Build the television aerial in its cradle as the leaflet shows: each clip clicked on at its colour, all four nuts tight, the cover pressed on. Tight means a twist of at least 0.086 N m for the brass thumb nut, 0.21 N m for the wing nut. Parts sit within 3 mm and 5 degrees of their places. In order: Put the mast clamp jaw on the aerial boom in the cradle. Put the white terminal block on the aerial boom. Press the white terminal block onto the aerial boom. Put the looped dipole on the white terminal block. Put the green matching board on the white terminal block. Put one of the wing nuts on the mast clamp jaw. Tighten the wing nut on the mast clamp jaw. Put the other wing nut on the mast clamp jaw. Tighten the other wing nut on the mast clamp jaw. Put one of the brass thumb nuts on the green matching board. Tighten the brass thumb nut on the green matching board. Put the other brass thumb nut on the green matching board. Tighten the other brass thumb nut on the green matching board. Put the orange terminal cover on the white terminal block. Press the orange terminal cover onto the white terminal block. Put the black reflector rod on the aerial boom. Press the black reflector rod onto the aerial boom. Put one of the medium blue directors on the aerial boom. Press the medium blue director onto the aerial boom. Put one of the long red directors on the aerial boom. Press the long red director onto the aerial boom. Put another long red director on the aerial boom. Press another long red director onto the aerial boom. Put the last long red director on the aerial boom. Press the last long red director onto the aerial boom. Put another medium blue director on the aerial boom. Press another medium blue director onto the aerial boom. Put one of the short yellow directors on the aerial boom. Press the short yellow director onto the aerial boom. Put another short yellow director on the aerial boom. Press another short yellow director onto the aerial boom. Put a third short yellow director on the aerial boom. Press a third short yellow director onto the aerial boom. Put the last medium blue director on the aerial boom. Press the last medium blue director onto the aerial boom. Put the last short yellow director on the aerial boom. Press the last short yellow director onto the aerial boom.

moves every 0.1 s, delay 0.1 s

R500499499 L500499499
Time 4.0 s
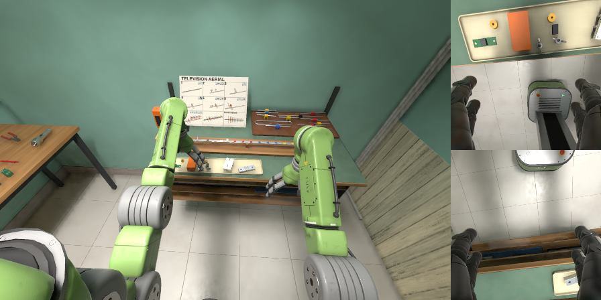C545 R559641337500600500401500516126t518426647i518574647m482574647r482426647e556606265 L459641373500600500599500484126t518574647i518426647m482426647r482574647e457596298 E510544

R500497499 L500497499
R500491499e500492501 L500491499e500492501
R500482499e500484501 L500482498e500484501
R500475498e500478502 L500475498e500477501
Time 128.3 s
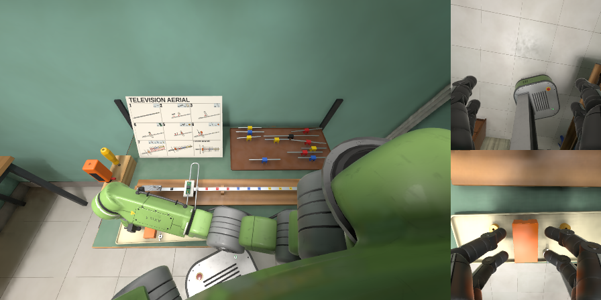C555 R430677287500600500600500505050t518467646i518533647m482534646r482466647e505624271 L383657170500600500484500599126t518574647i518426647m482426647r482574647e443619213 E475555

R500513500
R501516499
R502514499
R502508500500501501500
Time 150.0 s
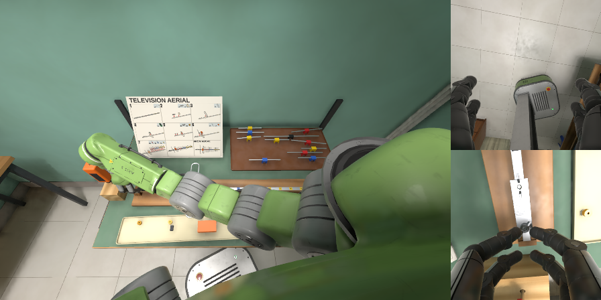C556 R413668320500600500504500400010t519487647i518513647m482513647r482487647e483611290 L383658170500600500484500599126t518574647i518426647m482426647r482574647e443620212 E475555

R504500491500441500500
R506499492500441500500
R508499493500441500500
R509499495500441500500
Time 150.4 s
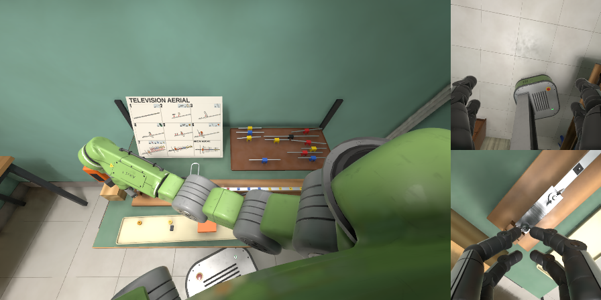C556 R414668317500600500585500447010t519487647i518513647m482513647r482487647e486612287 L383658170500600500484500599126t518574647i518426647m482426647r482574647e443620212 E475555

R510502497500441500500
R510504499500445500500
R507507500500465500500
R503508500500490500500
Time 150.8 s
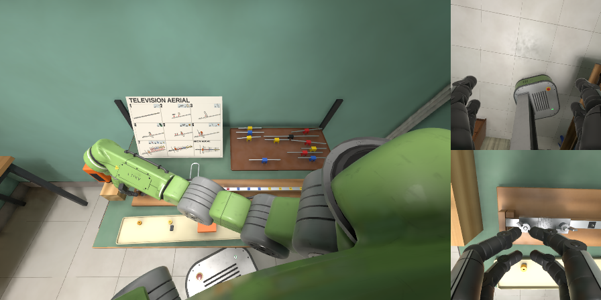C556 R417669316500600500599500514010t519487647i518513647m482513647r482487647e488612286 L383658170500600500484500599126t518574647i518426647m482426647r482574647e443620212 E475555

R498506500500522500500
R494501500500546500500e493496501 Le499501500
R492499501500557500500
R493499503500559500500i500500499
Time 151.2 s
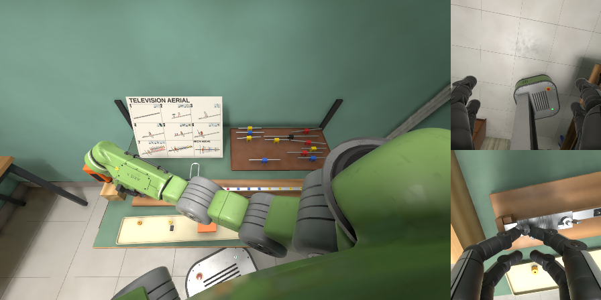C556 R415672316500600500594500465011t519487647i518514647m482513647r482487647e487612287 L383658170500600500484500599126t518574647i518426647m482426647r482574647e443621212 E475555

R494499505501559500500i500499499
R496499506501560501500
R498499507500560501500t500501499i500499499
R499499508500559501500
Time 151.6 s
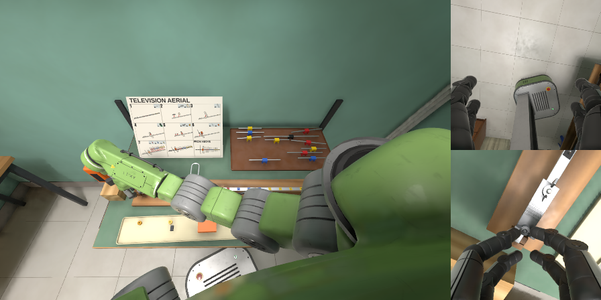C556 R413672318500600501543500410011t519486647i518514647m482513647r482487647e484612288 L383658170500600500484500599126t518574647i518426647m482426647r482574647e443621212 E475555

R501499508500559500500
R503499508500559500500
R506499508500559500500i500499500
R507499507500559501500t500502500
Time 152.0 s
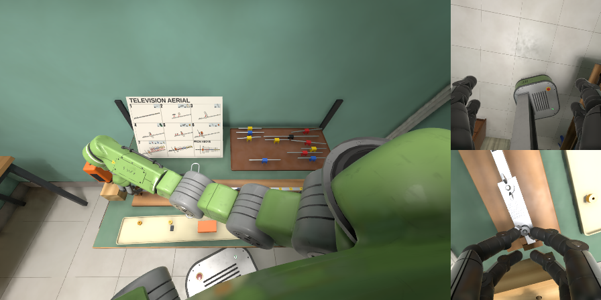C556 R413672323501600500451501413011t518486646i518514646m482513647r482487647e483612291 L383658170500600500484500599126t518574647i518426647m482426647r482574647e443621212 E475555

R509499505500560501500
R510499504500559500500i500498500
R510499502500559500500
R509499501500551500500
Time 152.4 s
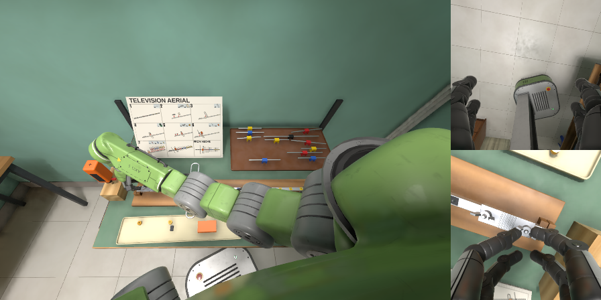C556 R416672325500600500402500481011t518487647i518514647m482513647r482487647e485616291 L383658170500600500484500599126t518574647i518426647m482426647r482574647e443621212 E475555

R503499499500511500500
R496498499500468500500t501501499i500497499
R493495497500446500500
R493492496500441500500i500499500
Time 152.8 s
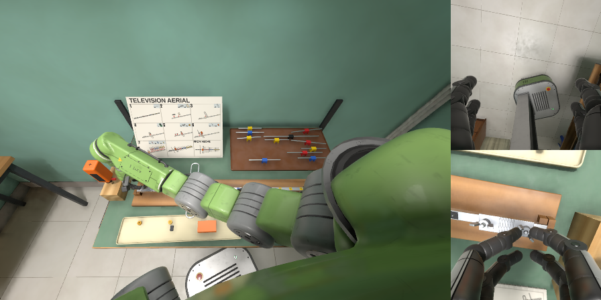C556 R415671324500600500409500459008t519488646i518512646m482513647r482487647e484614291 L383658170500600500484500599126t518574647i518426647m482426647r482574647e443621212 E475555

R494492494500441500500t500499500i500501500
R495492492500441500500t500499501
R498495491500441500500
R500498491500441500500
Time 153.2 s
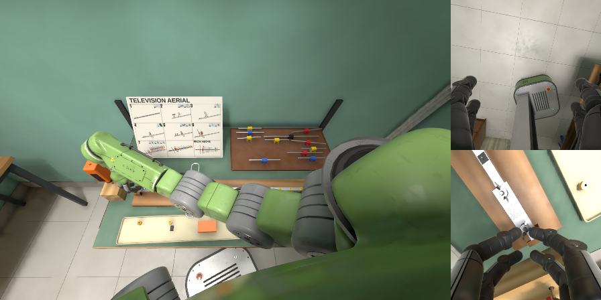C556 R413668322500600500472500404009t519487647i518512646m482513647r482487647e483611290 L383658170500600500484500599126t518574647i518426647m482426647r482574647e443621212 E475555

R502500491500441500500
R502499491500440500500
R505500491500441500500
R506499492500441500500
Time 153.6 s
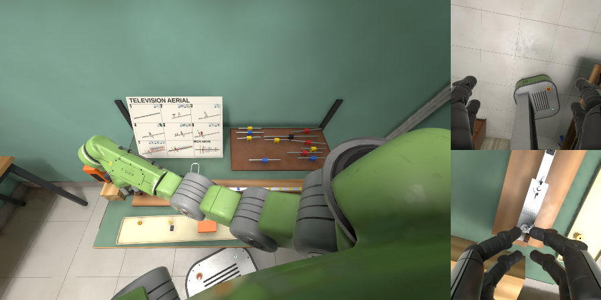C556 R413668318500600500555500416009t519487647i518513646m482513647r482487647e484611288 L383658170500600500484500599126t518574647i518426647m482426647r482574647e443621212 E475555

R508499493500441500500
R509499495500445500500
R507500497500465500500
hold
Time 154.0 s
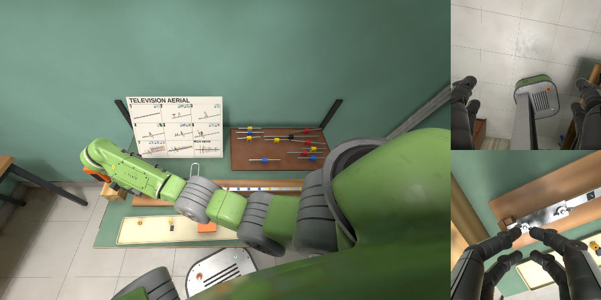C556 R416668316500600500597500474009t519487647i518513646m482513647r482487647e487612287 L383658170500600500484500599126t518574647i518426647m482426647r482574647e443621212 E475555

R501499500500498500500
R501499500
hold
R502500499500496500500
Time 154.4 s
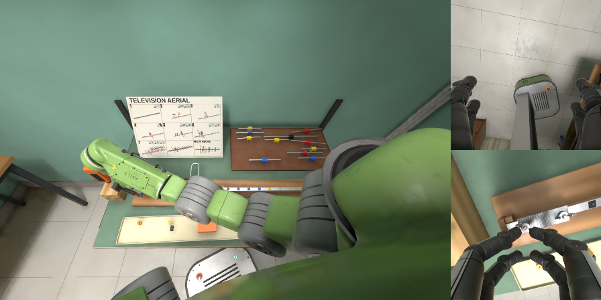C556 R416668316500600500597500476009t519487647i518513646m482513647r482487647e487611287 L383658170500600500484500599126t518574647i518426647m482426647r482574647e443621212 E475555

R505501499500476500500
R508503499500459500500
R507506500500468500500
R503508500500491500500
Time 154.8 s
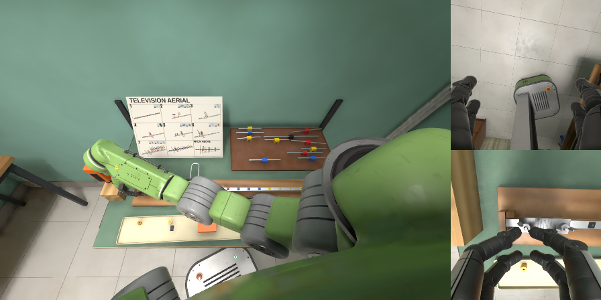C556 R418670316500600500599500516009t519487647i518513646m482513647r482487647e489612286 L383658170500600500484500599126t518574647i518426647m482426647r482574647e443621212 E475555

R498506500500521501500
R494502500500545501500
R493500501500557500500
R493499503500559500500
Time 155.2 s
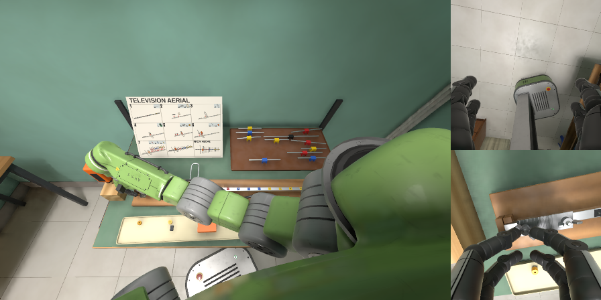C556 R415672316500600500594500465010t519487647i518513646m482513647r482487647e487613287 L383658170500600500484500599126t518574647i518426647m482426647r482574647e443621212 E475555

R494499505500560500500e492495504 Le499501500
R496499506500560500500t500500499e492496505
R498499507500559500500e495497505
R499500508500559501500t500501499 Le501496500
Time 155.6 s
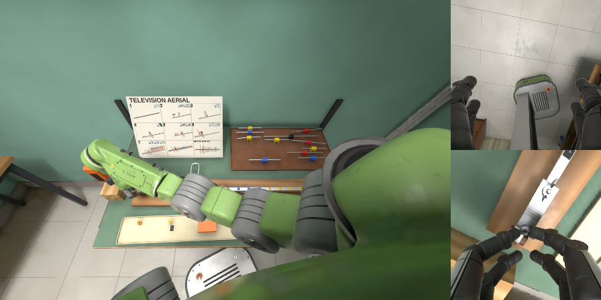C556 R413671319501600500534500406011t518486647i518513646m482513647r482487647e484610289 L383657170500600500484500599126t518574647i518426647m482426647r482574647e443620212 E475555

R501499509500559501500
R503499509500560500500
R505499508500560500500t500502500
R507499507500560500500
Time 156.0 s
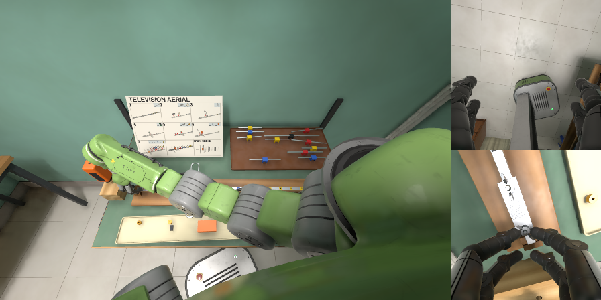C556 R413671323501600500450500413011t518486646i518513647m482513647r482487647e483611291 L383657170500600500484500599126t518574647i518426647m482426647r482574647e443619212 E475555

R509499505500559500500i500499500
R509499504500559500500
R510499502500559500500
R509499500500551500500t501501500
